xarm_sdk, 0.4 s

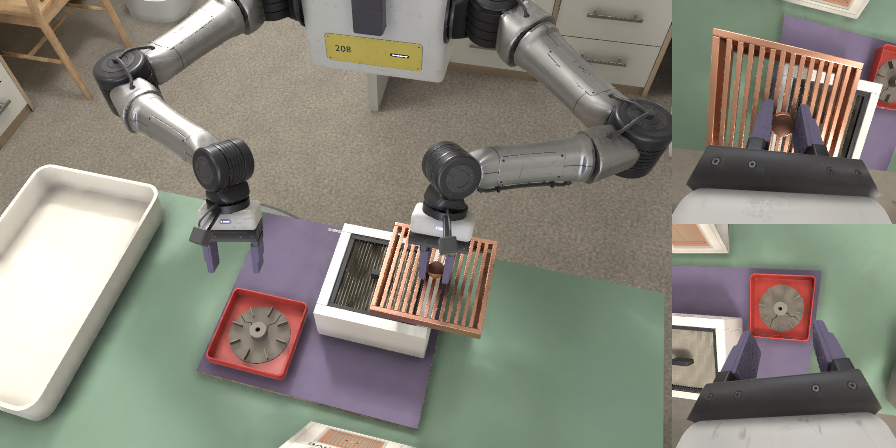R 637 -97 189, 48 12 -87, 23 -97 0, 66. L 570 230 185, 51 1 -86, 1 -100 0, 27. Base. Camera 1107 296 1062, -54 -23 -81, -29 95 -8
right.set_servo_cartesian([636.7, -97.2, 189.5, -179.8, -29.9, 13.0])
right.set_gripper_position(595)
left.set_servo_cartesian([569.5, 230.0, 184.8, -180.0, -30.4, 0.8])
left.set_gripper_position(242)
base.move(0.0, 0.0, 0.0)

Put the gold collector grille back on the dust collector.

right.set_servo_cartesian([636.6, -97.0, 188.6, -179.8, -29.8, 13.1])
left.set_servo_cartesian([554.2, 209.4, 165.8, -180.0, -30.4, 1.3])
left.set_gripper_position(11)
base.move(0.1, 0.1, 0.0)
